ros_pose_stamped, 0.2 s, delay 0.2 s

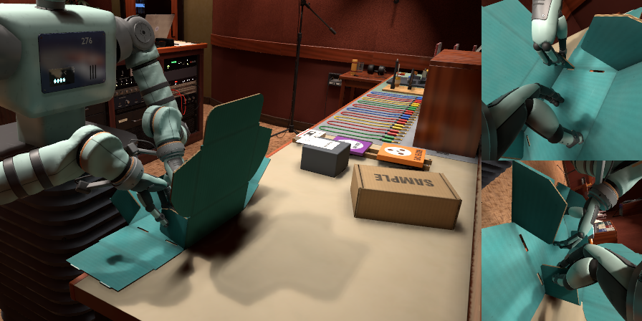R 450 -112 868, 48 0 -88, 1 100 0, 0, tips 13 35 104, 18 45 105, 3 43 105. L 397 -8 834, 1 0 -100, -91 42 -1, 64, tips 14 -2 104, 18 -77 105, 3 -79 105. Base. Camera 910 -662 1278, -44 82 -36, 87 49 4
right_pose: {position: {x: 0.4503, y: -0.1118, z: 0.8676}, orientation: {x: 0.006, y: 0.969, z: -0.001, w: 0.245}}
right_gripper: {position: 0.0000}
right_thumb: {thumb_x: 0.0130, thumb_y: 0.0348, thumb_z: 0.1039}
right_index: {index_x: 0.0182, index_y: 0.0452, index_z: 0.1049}
right_middle: {middle_x: 0.0027, middle_y: 0.0434, middle_z: 0.1050}
left_pose: {position: {x: 0.3972, y: -0.0080, z: 0.8343}, orientation: {x: -0.537, y: 0.844, z: -0.005, w: 0.004}}
left_gripper: {position: 0.0638}
left_thumb: {thumb_x: 0.0142, thumb_y: -0.0017, thumb_z: 0.1041}
left_index: {index_x: 0.0178, index_y: -0.0767, index_z: 0.1055}
left_middle: {middle_x: 0.0031, middle_y: -0.0795, middle_z: 0.1051}
base: {forward: 0.0000, left: 0.0000, turn_left: 0.000}

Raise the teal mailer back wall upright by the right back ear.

right_pose: {position: {x: 0.4473, y: -0.1151, z: 0.8544}, orientation: {x: 0.032, y: 0.966, z: -0.008, w: 0.256}}
right_thumb: {thumb_x: 0.0153, thumb_y: 0.0549, thumb_z: 0.0941}
right_index: {index_x: 0.0166, index_y: 0.0319, index_z: 0.0988}
right_middle: {middle_x: 0.0037, middle_y: 0.0351, middle_z: 0.1005}
left_pose: {position: {x: 0.3994, y: -0.0071, z: 0.8254}, orientation: {x: -0.537, y: 0.844, z: -0.001, w: 0.003}}
left_gripper: {position: 0.0490}
left_thumb: {thumb_x: 0.0130, thumb_y: -0.0069, thumb_z: 0.1051}
left_index: {index_x: 0.0176, index_y: -0.0767, index_z: 0.1055}
left_middle: {middle_x: 0.0032, middle_y: -0.0741, middle_z: 0.1062}
base: {forward: -0.0001, left: 0.0000, turn_left: 0.000}
